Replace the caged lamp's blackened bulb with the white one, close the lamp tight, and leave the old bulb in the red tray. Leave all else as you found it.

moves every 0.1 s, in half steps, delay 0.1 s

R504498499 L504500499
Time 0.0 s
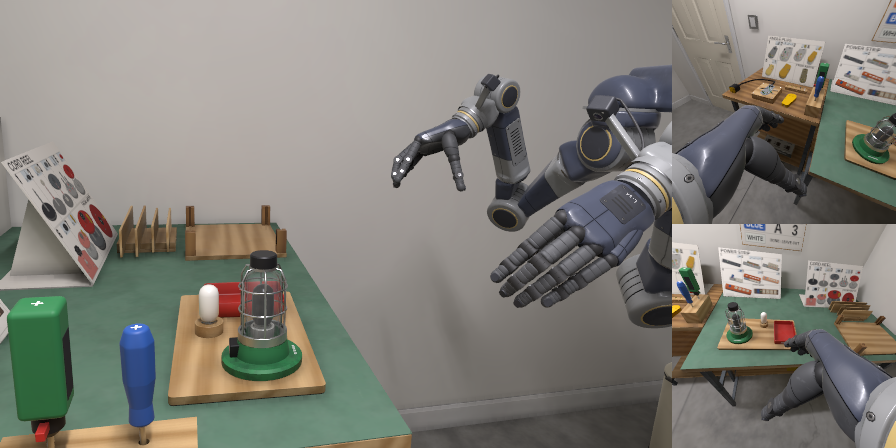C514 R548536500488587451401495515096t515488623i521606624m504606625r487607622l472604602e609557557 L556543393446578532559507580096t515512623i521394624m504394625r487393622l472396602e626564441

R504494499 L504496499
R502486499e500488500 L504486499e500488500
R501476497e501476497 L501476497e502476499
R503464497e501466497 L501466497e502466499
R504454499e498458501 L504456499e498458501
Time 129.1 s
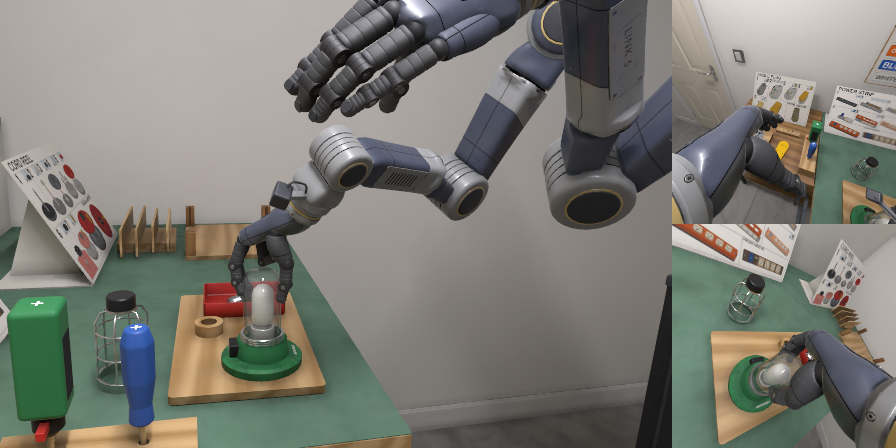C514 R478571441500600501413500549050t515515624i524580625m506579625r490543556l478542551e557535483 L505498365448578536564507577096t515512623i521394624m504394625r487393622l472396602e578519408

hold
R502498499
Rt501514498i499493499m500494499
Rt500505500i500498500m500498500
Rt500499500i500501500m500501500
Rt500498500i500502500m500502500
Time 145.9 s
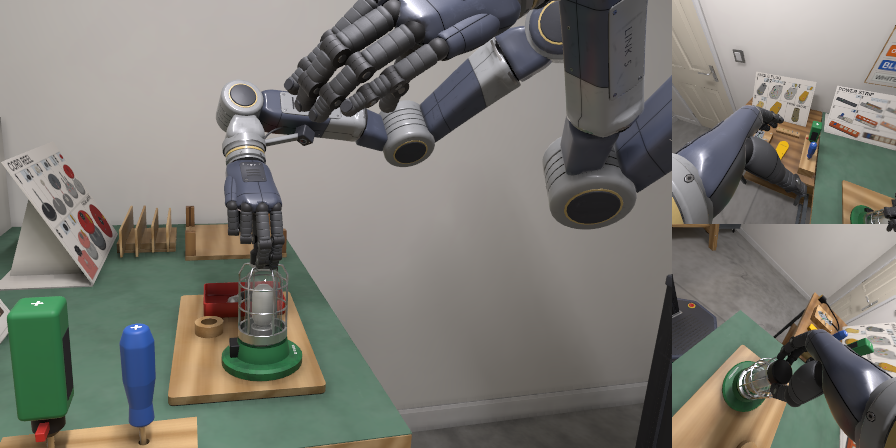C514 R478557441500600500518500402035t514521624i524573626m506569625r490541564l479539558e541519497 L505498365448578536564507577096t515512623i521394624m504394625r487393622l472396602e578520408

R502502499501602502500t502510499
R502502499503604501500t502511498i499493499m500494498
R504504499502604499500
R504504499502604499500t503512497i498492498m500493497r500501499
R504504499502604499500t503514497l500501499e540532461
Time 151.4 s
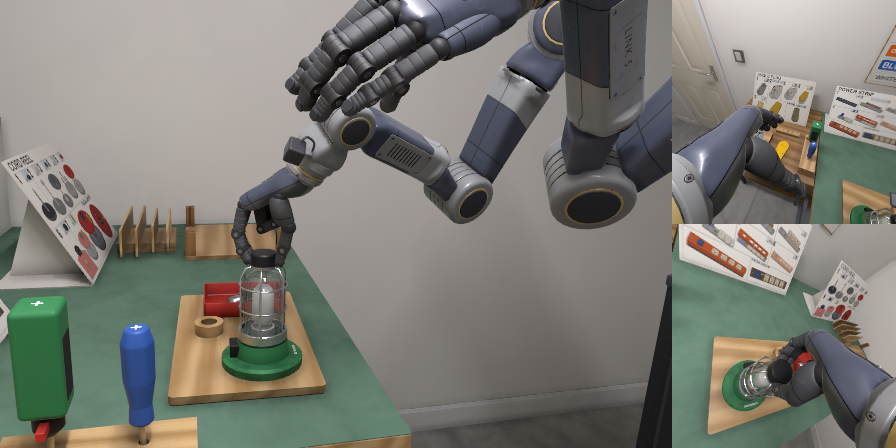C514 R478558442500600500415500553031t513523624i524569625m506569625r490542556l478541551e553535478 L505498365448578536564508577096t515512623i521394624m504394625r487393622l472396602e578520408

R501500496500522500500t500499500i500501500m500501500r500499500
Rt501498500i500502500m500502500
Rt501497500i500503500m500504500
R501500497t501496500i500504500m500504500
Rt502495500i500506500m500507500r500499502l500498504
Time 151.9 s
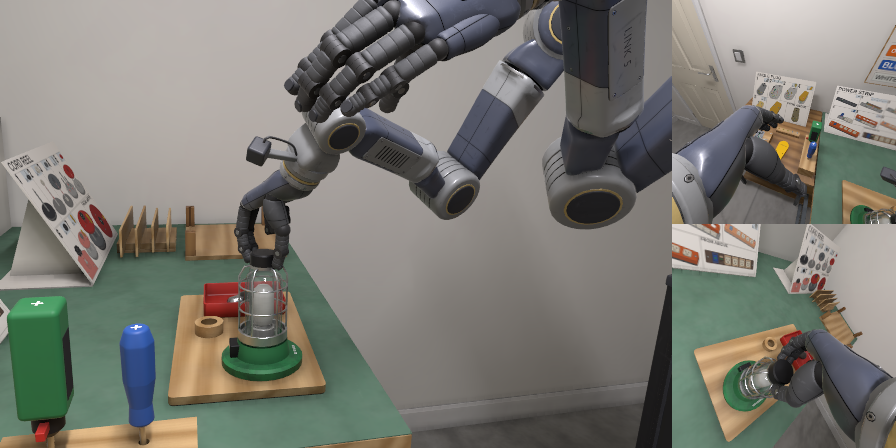C514 R478558442500600500426500567036t513520624i524572625m506571625r490541556l478542551e551534476 L505498365448578536564507577096t515512623i521394624m504394625r487393622l472396602e578520408

Rt502497500i500503500m501508501r500499506l500499503
R502498499500500500500m501508501r500499505l501498506
Rt501501500m501506501
Rr500500502l501499504
R502496499m500500501r500500502
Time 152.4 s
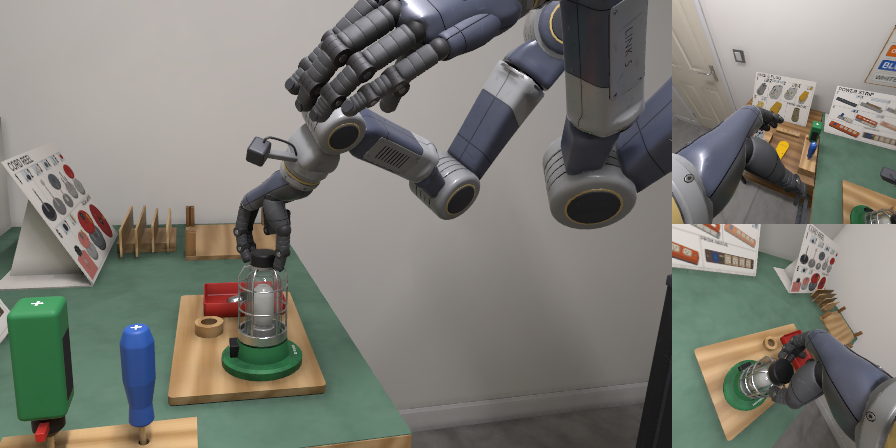C514 R478558442500600500426500567046t515516624i524577625m507579625r490540562l479539557e551534476 L505498365448578536564507577096t515512623i521394624m504394625r487393622l472396602e578519408

R502494499500494500500m500497500r500500502
R504494499500458500500r500500502l500500501
R504498501500418500500m500497499
R504498501500400500500r500500502e556516546
R504498499498398501500
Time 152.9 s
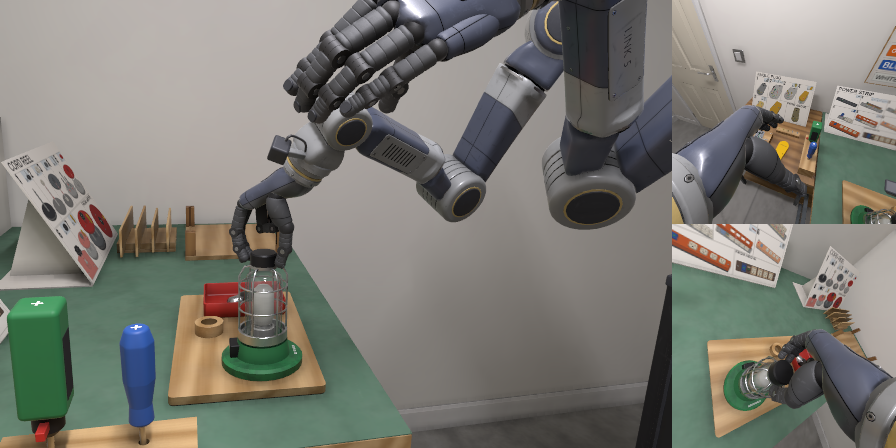C514 R478557442501600500409501540045t515517624i524576625m507577625r490540565l479539559e556536480 L505498365448578536564507577096t515512623i521394624m504394625r487393622l472396602e578519408

R502500499498398501500
R501500497498398501500
R501498497498398501500e483474550
R502498499498398501500
R503498501498398501500
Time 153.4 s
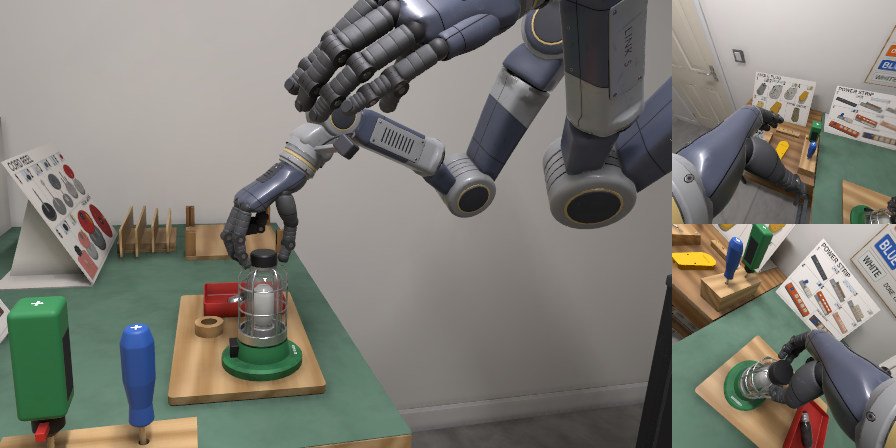C514 R478557441501600501415501448044t515517624i524576625m507576625r490540566l479539559e562534492 L505498365448578536564507577096t515512623i521394624m504394625r487393622l472396602e578519408

R503498501497398499500
R502496499499398498500
R501496497498398501500t500504500i500496500m500496500
R503500497498398501500i500495500m500495500
R503502497499406498500t500504500i500495500
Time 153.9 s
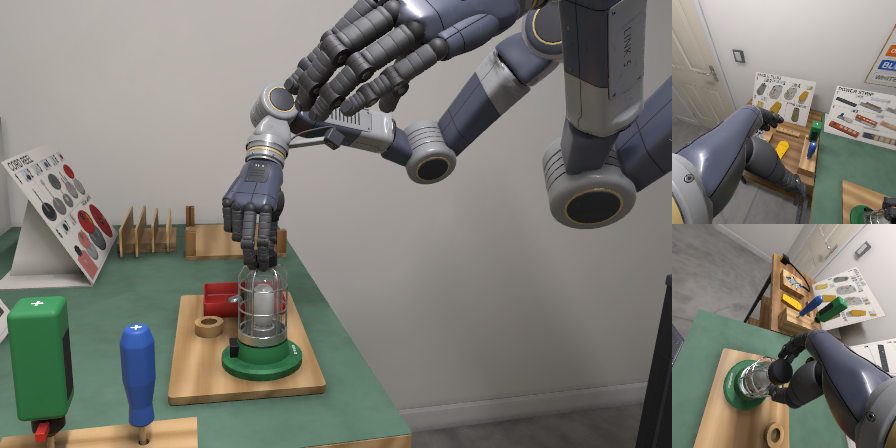C514 R478557442500600501495501400043t515518624i524576625m507575625r490540566l479539559e544521499 L505498365448578536564507577096t515512623i521394624m504394625r487393622l472396602e578519408

R503502497499440498500t500504500i500495500m500496500
R504500499t500499500i500495500m500496500
Ri500495500m500496500
Ri500494500m500496500
R503502503501508502500i500493499m499500500
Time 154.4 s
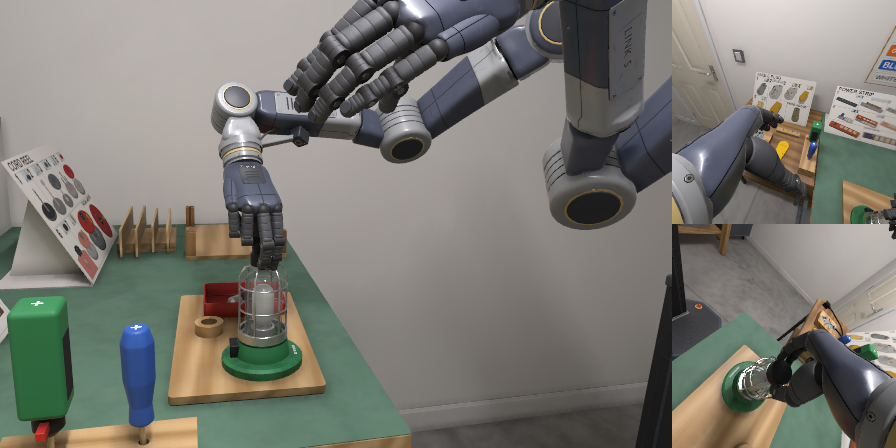C514 R478558441500600500540499408036t515519624i523571626m507569625r490540566l479539559e534513494 L505498365448578536564507577096t515512623i521394624m504394625r487393622l472396602e578520408

R503504503503544501500t500502500i500497499e533524523
R503504503504582501500t501517497i499491498m499493498r500501499l500501499
R501504504502600499500t503531491i498486495m500485495r500500497l500500497
R501504504500604500500t506540485i498480493m499480492l501500497
R503504501502604499500i498480493r500500497l501501497
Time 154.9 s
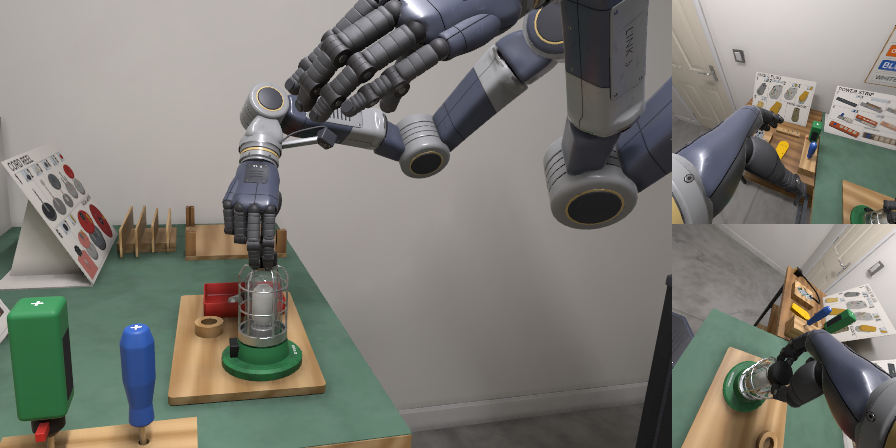C514 R478558441500600500481500402032t513521624i523568625m506569625r491540564l479539558e550525499 L505498365448578536564507577096t515512623i521394624m504394625r487393622l472396602e578519408

R503504501502604499500i498479493m499480492r500500497l501501498
R504504499502606499500r500500497l500500498e555544471
R504504499502606499500r500500497l500500498
R504504499502604499500
R504504499502604499500t508538486r500501497l500501498
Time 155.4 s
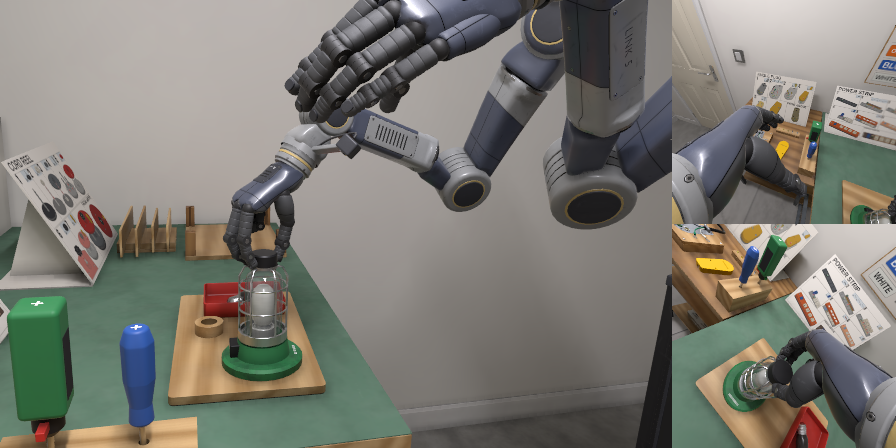C514 R478558442500600500412500452031t513522624i524568625m506569624r491540560l479540554e562535493 L505498365448578536564507577096t515512623i521394624m504394625r487393622l472396602e578519408

R504504499501604497500
R504504499501604497500e455492460
R504504499502604499500r499501499l500501499
R503504497500598500500t506529491i497484495m499485495
R503504497500562500500t502510498i499494499m500495499r500500499
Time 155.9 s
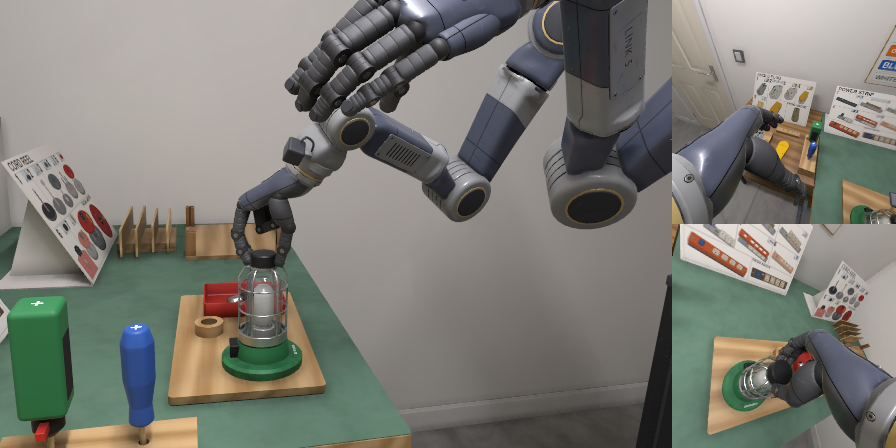C514 R478558442500600500415500552031t513522624i524568625m506568625r490541557l479541552e553534478 L505498365448578536564507577096t515512623i521394624m504394625r487393622l472396602e578519408

Rt500499500i500501500m500501500r501499501l500499501
Rt500498500i501502500m500502500
R504502499497502499500t500497500i500503500m500504500
Rt501496500i500504500m500505501
Rt501496500i500507500m500508501r499499502l500500502
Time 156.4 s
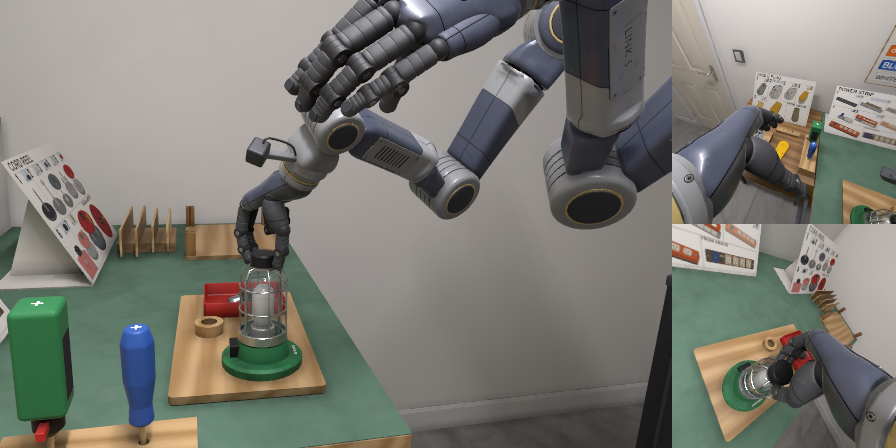C514 R478558442501600500426501567037t513518624i524571626m506571624r491540558l478540553e551533476 L505498365448578536564507577096t515512623i521394624m504394625r487393622l472396602e578519408

Rt502498500i500505500m500510502r499501505
Rt501500500m500510502r499501505l501499505
Rt501501500i499500500m501508502r500500503
Rm500499500r500500502l500499504
R502494499m500495500r500500502l500500502
